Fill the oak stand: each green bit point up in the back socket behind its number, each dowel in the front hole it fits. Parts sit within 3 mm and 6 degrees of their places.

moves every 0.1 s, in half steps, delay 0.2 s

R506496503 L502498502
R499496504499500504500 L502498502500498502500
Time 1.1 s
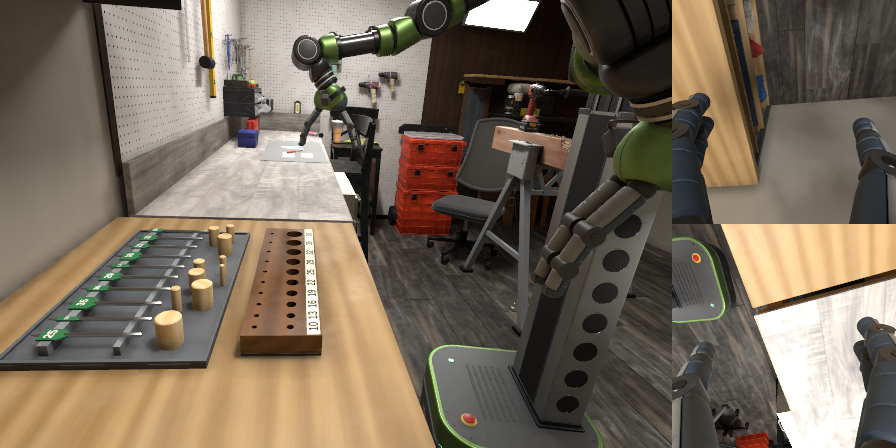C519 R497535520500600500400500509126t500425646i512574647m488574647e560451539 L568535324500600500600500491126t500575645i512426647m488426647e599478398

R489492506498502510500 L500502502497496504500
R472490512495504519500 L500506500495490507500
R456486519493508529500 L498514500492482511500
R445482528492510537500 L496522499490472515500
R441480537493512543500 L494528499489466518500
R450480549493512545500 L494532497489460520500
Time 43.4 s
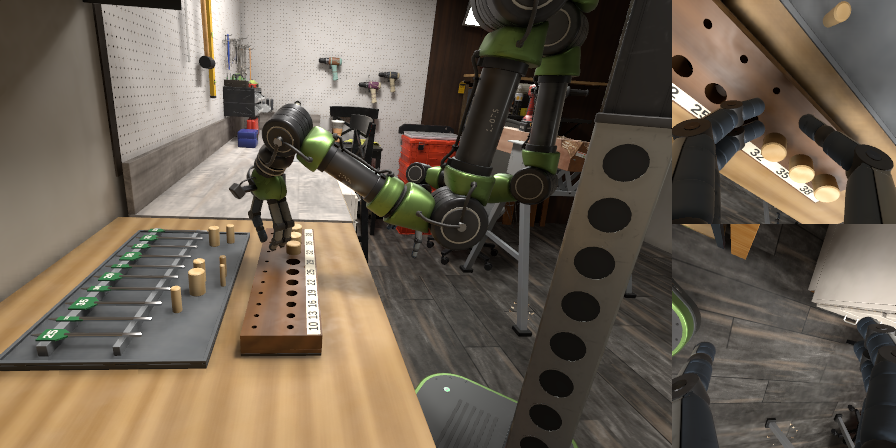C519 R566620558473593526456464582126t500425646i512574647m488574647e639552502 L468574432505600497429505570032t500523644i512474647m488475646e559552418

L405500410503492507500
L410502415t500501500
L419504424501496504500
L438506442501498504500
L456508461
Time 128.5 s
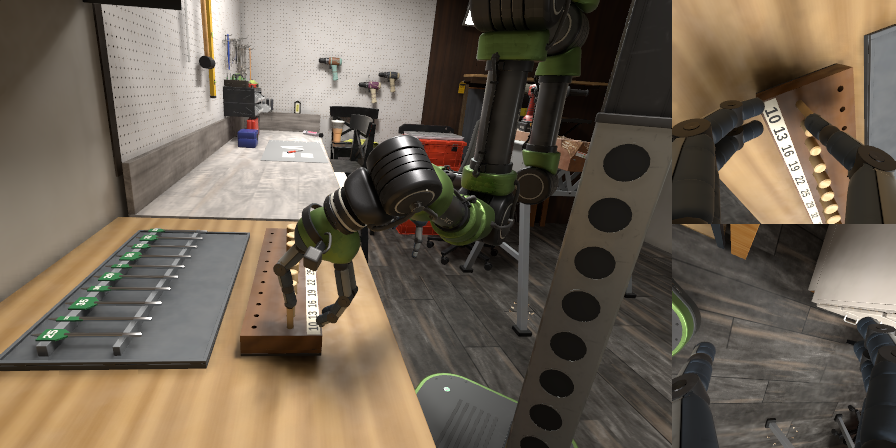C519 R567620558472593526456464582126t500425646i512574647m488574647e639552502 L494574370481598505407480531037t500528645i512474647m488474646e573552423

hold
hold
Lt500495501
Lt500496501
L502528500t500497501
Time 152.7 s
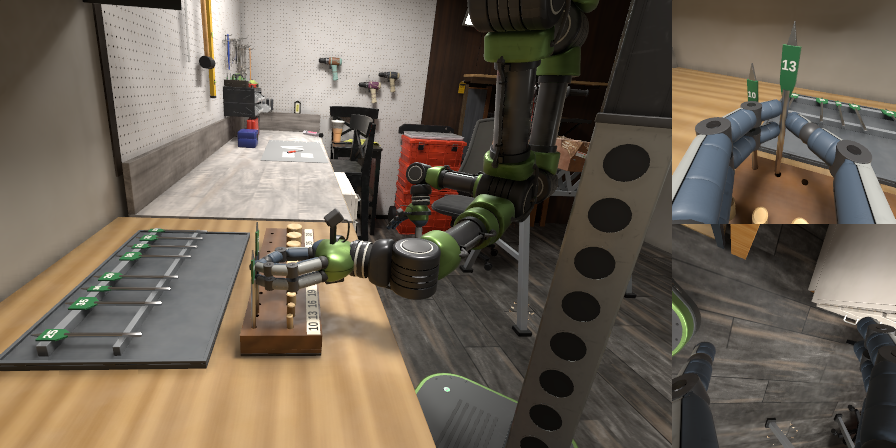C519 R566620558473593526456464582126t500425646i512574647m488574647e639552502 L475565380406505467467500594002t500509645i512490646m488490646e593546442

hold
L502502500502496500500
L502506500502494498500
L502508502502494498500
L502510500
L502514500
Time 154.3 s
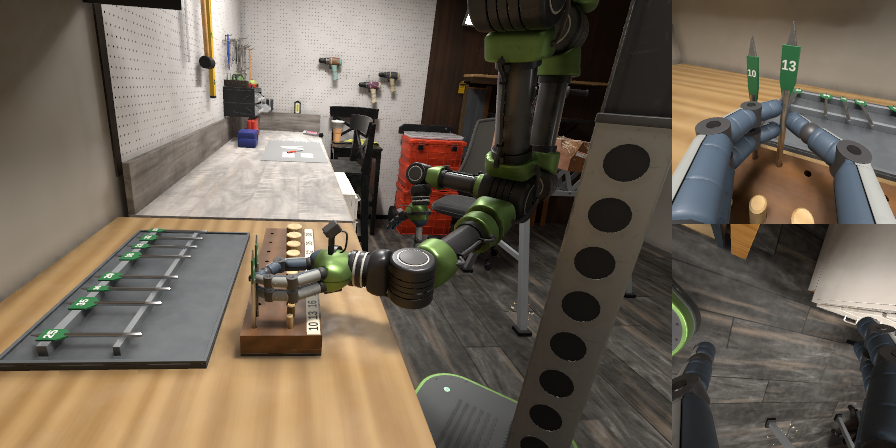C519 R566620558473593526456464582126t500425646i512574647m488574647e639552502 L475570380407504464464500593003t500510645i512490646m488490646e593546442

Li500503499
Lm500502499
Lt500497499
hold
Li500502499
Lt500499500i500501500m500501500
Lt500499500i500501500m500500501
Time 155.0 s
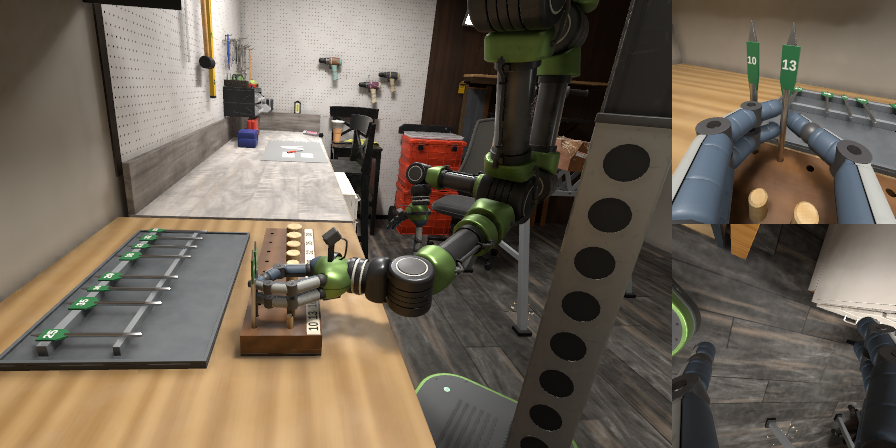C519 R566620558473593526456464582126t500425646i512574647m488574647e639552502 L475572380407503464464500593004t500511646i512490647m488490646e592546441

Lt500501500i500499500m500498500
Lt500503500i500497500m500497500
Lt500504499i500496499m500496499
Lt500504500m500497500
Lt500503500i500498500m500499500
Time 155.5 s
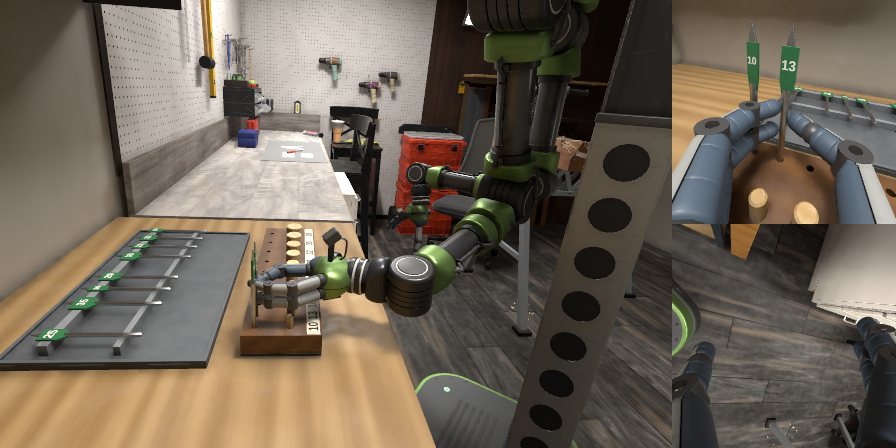C519 R566620558473593526456464582126t500425646i512574647m488574647e639552502 L475572380407503464464500593008t500513646i512488647m488487646e592546441

Lt500502500
hold
hold
Lm500499501
hold
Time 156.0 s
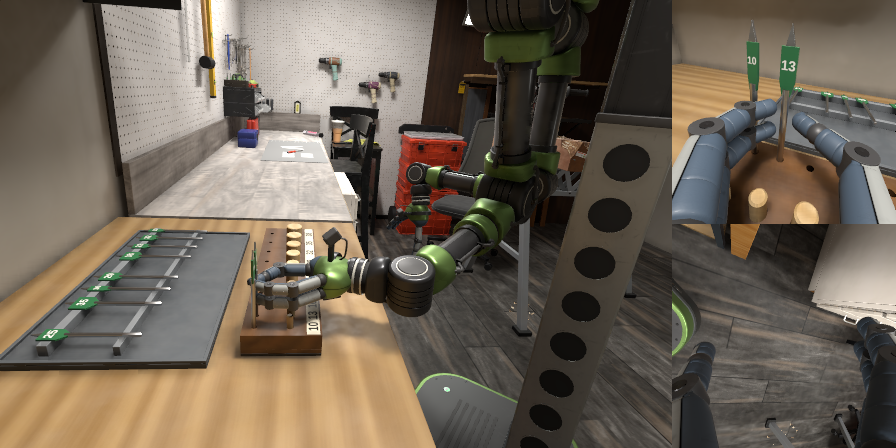C519 R566620558473593526456464582126t500425646i512574647m488574647e639552502 L475572380407503464464500593014t500516646i512485647m488486646e592546441

L508500501
L523500508
L534498514500500498500
L535498520501502496500
L527496523502504490500
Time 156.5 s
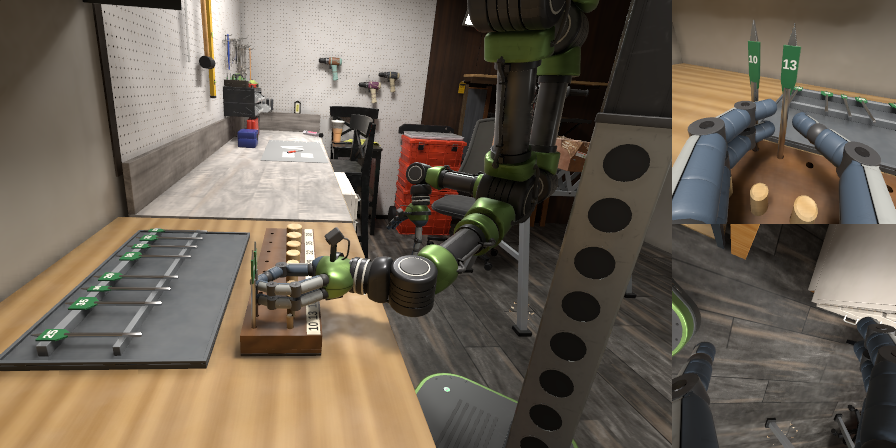C519 R566620558473593526456464582126t500425646i512574647m488574647e639552502 L477572380407503464464500593015t500517646i512485647m488485647e593546442

L512496526503506482500
L497492530504506472500
L485488532506506462500
L475482532505504454500
L463480530506504450500
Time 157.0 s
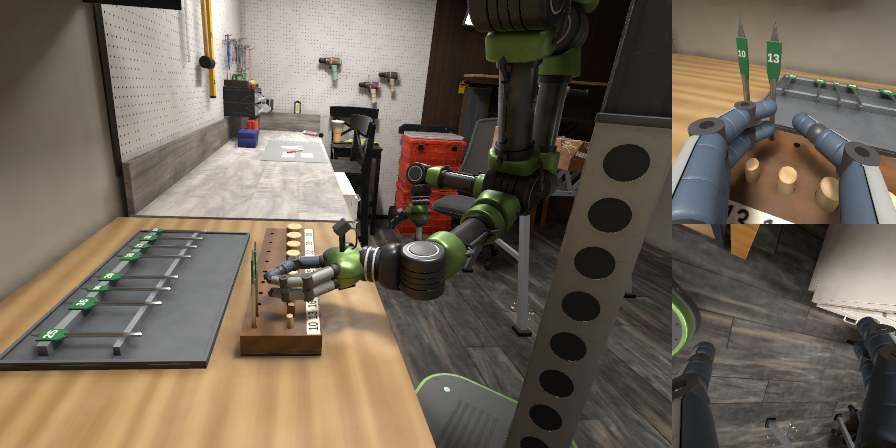C519 R566620558473593526456464582126t500425646i512574647m488574647e639552502 L480572386407514467467502594015t500517646i512485647m488485647e597543446

L446484534506502450500
L428492535508502451500
L409504538508502451500
L391516535508502451500
L378526529508500451500
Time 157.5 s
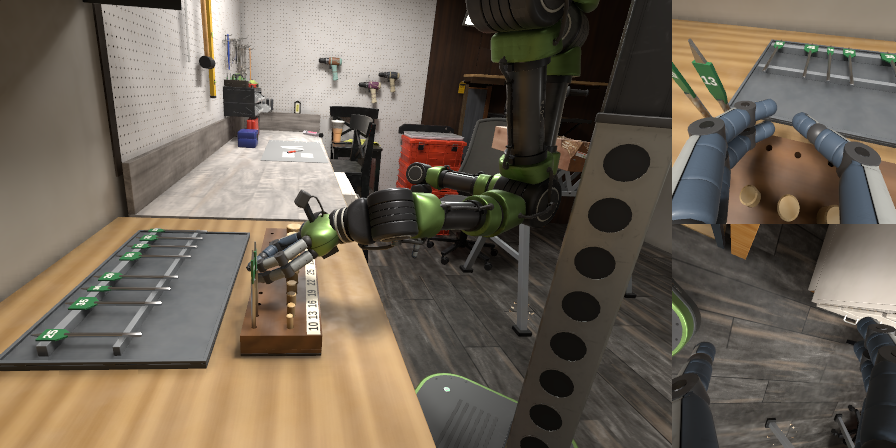C519 R567620558473593526456464582126t500425646i512574647m488574647e639552502 L470570393416546471472509596015t500517646i512485647m488485647e599545435

L367532521508500451500
L364532515506500448500
L363526506506500448500
L368518501504500448500
L377510499504500450500
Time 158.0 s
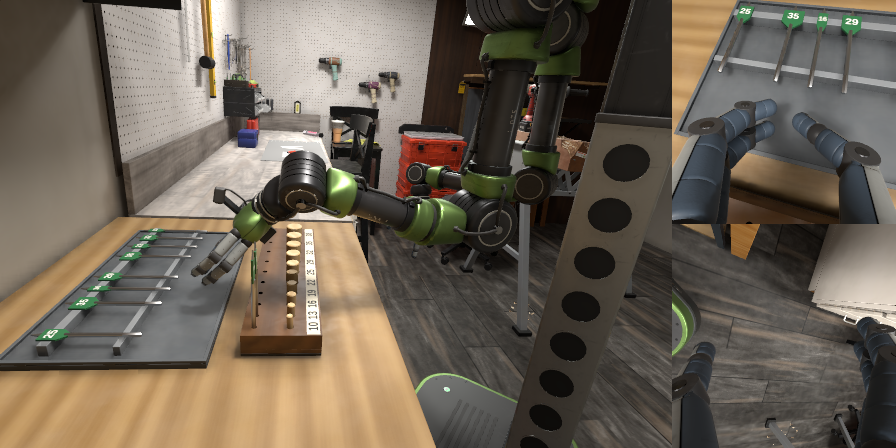C519 R566620558473593526456464582126t500425646i512574647m488574647e639552502 L445576398437573474477514596015t500517646i512485647m488485647e570552418

L387506500504500450500
L401502500504500450500
L415502503504500450500
L429502501506500450500
L445502503508500451500
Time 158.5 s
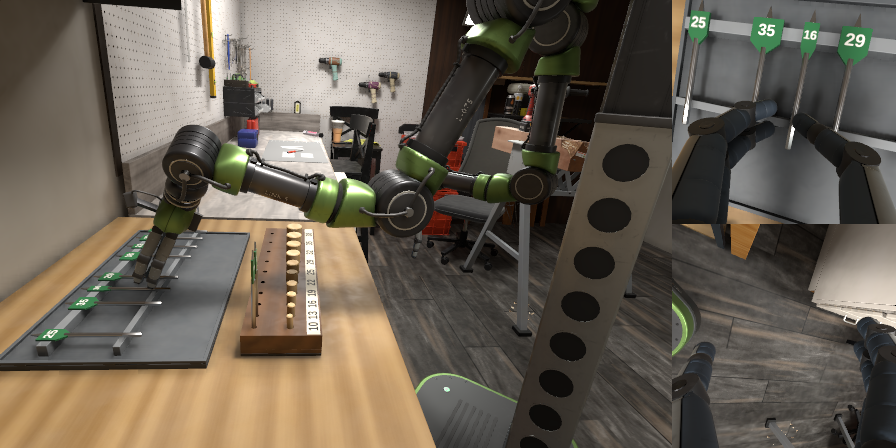C519 R566620558473593526456464582126t500425646i512574647m488574647e639552502 L421580399467591476482519597015t500517646i512485647m488485647e530544410

L461498504508500453500
L477494504507500459500
L489490504505502466500
L497492504506500477500
L501500504504500486500
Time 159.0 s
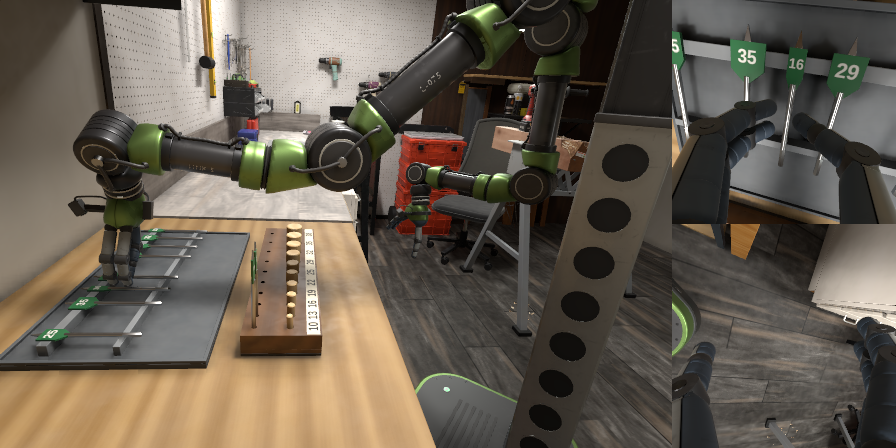C519 R566620558473593526456464582126t500425646i512574647m488574647e639552502 L412581399498598480489520597015t500517646i512485647m488485647e502524407

L502506502
hold
L502502500
L502498500500500500500
hold
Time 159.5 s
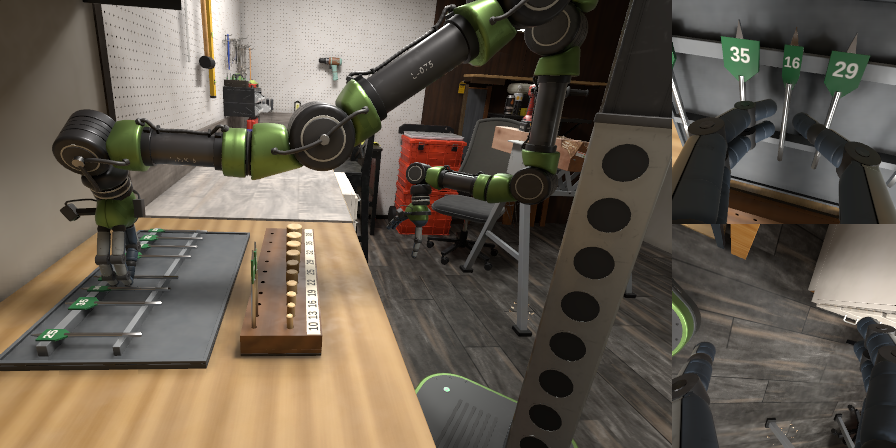C519 R566620558473593526456464582126t500425646i512574647m488574647e639552502 L412581400507598482491519598015t500517646i512485647m488485647e495516406

hold
L504510499500502500500
L507520497500504500500
L507526497
L504522499
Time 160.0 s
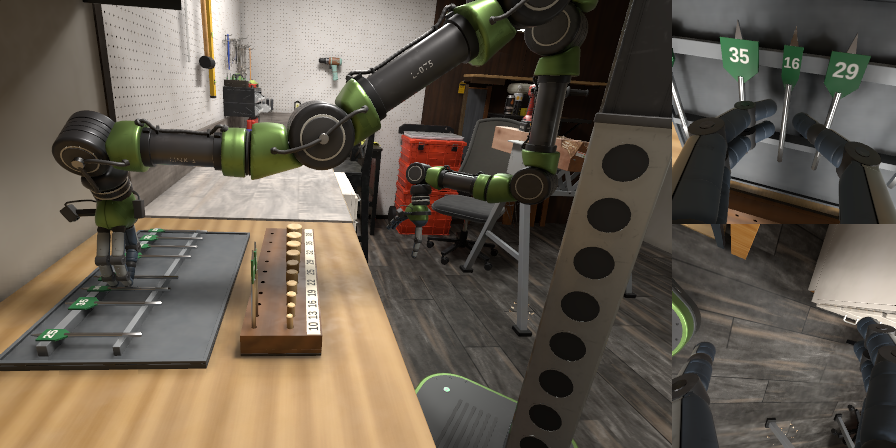C519 R566620558473593526456464582126t500425646i512574647m488574647e639552502 L412582400507598482491519598015t500517646i512485647m488485647e495516406

L504514501
hold
L504500501
hold
hold
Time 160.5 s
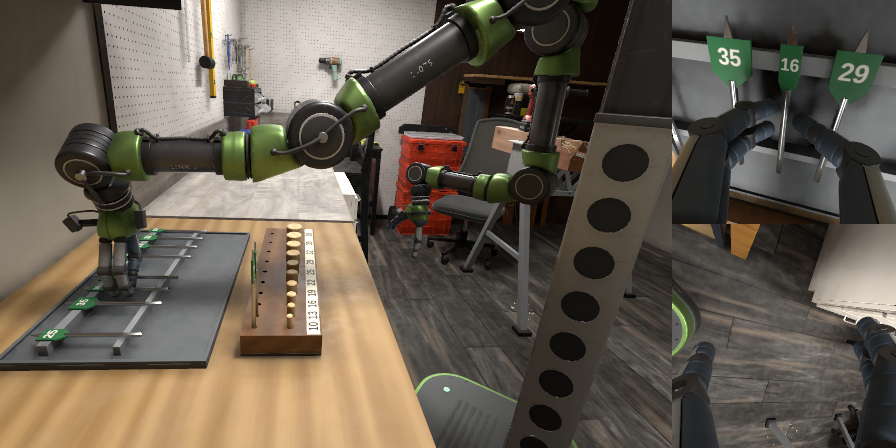C519 R566620558473593526456464582126t500425646i512574647m488574647e639552502 L412586400507598481493519598015t500517646i512485647m488485647e494515406

hold
hold
L504496501
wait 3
Lt500495500i500505500m500506500
Lt500494500
Lt500494500i500505500m500507500
Lt500494500i500506500m500507500
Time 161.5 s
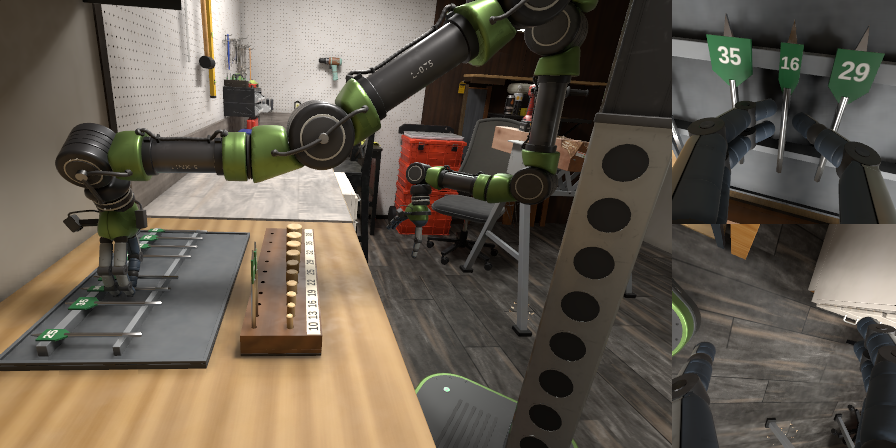C519 R566620558473593526456464582126t500425646i512574647m488574647e639552502 L412586400507598481493519598013t500516646i512486647m488485647e495516406

L504492501t500499499m500502499
L504478501t500495497i500503498m500504497
L504460501500500502500t500491495i500505496m500507496
L508430501499500508500t500487494i500507496m500509496
L514404500499502516500t500489495
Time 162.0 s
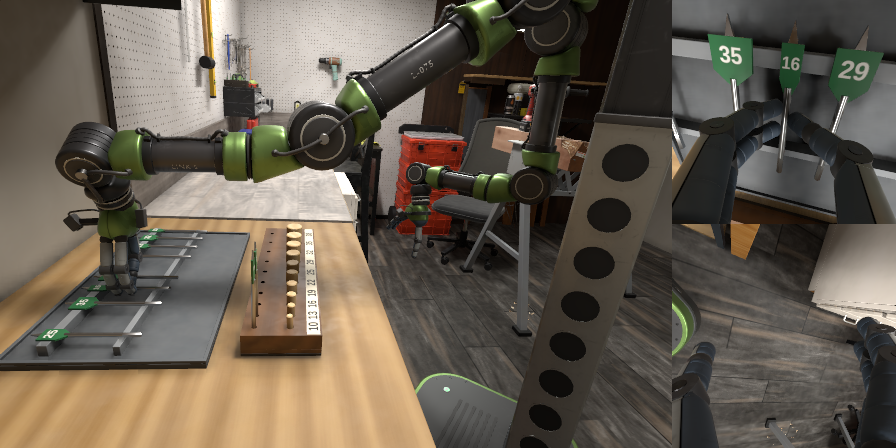C519 R566620558473593526456464582126t500425646i512574647m488574647e639552502 L412585400507598481493519598004t500512646i512491647m488491647e495516406

L531384497502502529500t500490496i500508497
L546376493502502537500m500509496
L571384489501502543500
L587400488501502545500
L602426484501502547500
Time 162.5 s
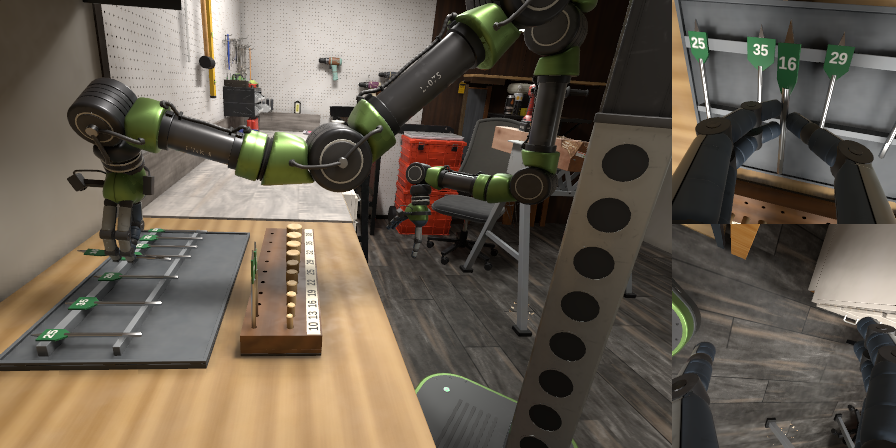C519 R566620558473593526456464582126t500425646i512574647m488574647e639552502 L415567399493598482491517598002t500510645i512490646m488491647e504526406

L608446483501500547500
L610460481500500549500
L608466483498498548500
L604470482498498548500
L600472484498498548500
